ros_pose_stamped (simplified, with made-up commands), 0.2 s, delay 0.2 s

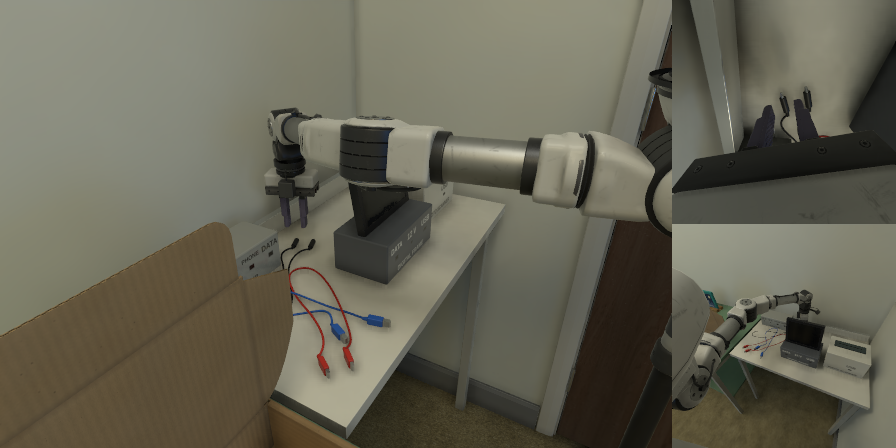R 848 -291 56, -1 1 -100, -99 -10 1, 28. Base. Camera 456 534 520, 30 -83 -46, -95 -31 -4
pose: {position: {x: 0.8477, y: -0.2906, z: 0.0559}, orientation: {x: -0.742, y: 0.671, z: 0.008, w: 0.001}}
gripper: {position: 0.0283}
base: {forward: 0.0000, left: 0.0000, turn_left: 0.000}

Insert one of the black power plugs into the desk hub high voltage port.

pose: {position: {x: 0.8486, y: -0.2841, z: 0.0448}, orientation: {x: -0.745, y: 0.667, z: 0.010, w: 0.005}}
gripper: {position: 0.0243}
base: {forward: -0.0002, left: -0.0001, turn_left: 0.000}
